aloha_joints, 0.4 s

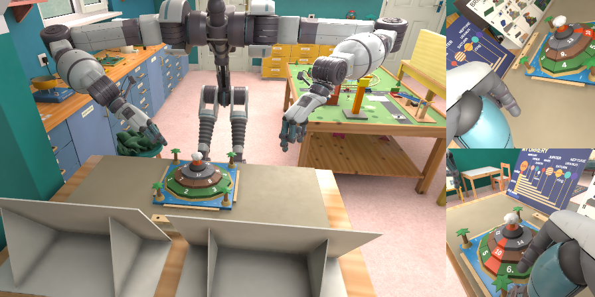R joints 109 74 -96 125 105 -32 10, 555 -154 137, -29 48 -83, 81 58 5, 13, tips 22 36 154, 22 84 157, 9 55 85. L joints 128 84 -105 128 83 -46 6, 577 314 166, 0 -1 -100, -77 64 0, 40, tips 21 -16 153, 21 -99 155, 9 -55 93. Torso joints 398. Base. Camera 1430 183 648, -85 -10 -52, -12 99 0
[2.227, 1.473, -1.835, 2.238, 1.442, -0.811, 0.099, 0.34, 0.021, -0.016, 0.153, 0.021, -0.099, 0.155, 0.009, -0.055, 0.093, 1.897, 1.285, -1.671, 2.174, 1.831, -0.553, 0.183, 0.11, 0.022, 0.036, 0.154, 0.022, 0.084, 0.157, 0.009, 0.055, 0.085, 0.398, 0.000, 0.000, 0.000]

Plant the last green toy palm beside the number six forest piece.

[2.229, 1.473, -1.833, 2.240, 1.442, -0.814, 0.100, 0.34, 0.021, -0.016, 0.153, 0.021, -0.100, 0.155, 0.009, -0.055, 0.093, 1.975, 1.357, -1.657, 2.197, 1.684, -0.694, 0.176, 0.33, 0.021, 0.016, 0.154, 0.021, 0.100, 0.155, 0.009, 0.054, 0.092, 0.397, 0.000, 0.000, 0.000]
